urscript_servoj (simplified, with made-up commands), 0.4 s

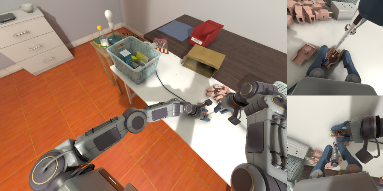R joints 116 -3 -1 32 -13 -82 -4, 565 -179 118, 4 0 -100, -33 94 -2, 12. L joints 88 -17 48 31 -5 -19 119, 568 -168 15, 42 -78 -47, -88 -48 0, 38. Torso joints 253. Base. Camera 216 37 559, 42 28 -87, 55 -83 0
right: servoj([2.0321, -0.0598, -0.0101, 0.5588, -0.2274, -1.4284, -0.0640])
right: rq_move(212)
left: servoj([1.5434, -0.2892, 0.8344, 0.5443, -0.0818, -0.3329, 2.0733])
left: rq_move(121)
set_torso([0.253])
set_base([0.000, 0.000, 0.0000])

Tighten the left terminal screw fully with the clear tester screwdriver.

right: servoj([1.9128, -0.0297, -0.0370, 0.3282, -0.4939, -1.5290, -0.7236])
right: rq_move(255)
left: servoj([1.5441, -0.2883, 0.8332, 0.5495, -0.0813, -0.3295, 2.0725])
left: rq_move(147)
set_base([0.000, 0.000, -0.0001])
